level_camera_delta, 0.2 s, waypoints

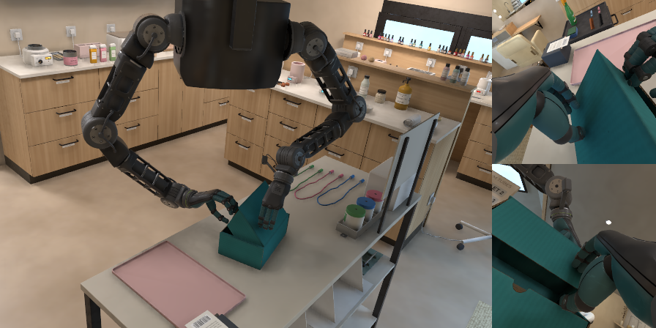R 29 784 1184, 77 47 -43, 42 -88 -20, 50, tips 15 17 124, 19 83 125, 5 81 125, -12 78 121. L 143 768 1143, -9 100 1, 31 1 95, 29, tips 13 -25 125, 21 -69 126, 4 -69 125, -12 -69 121. Base. Camera 1770, 5 45 89, 99 -11 0

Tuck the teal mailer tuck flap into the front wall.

R501504500504496504496t500501500i501494501m499497500r500500500 L498501502500500499501t504501500i500500500m500500500r500501500
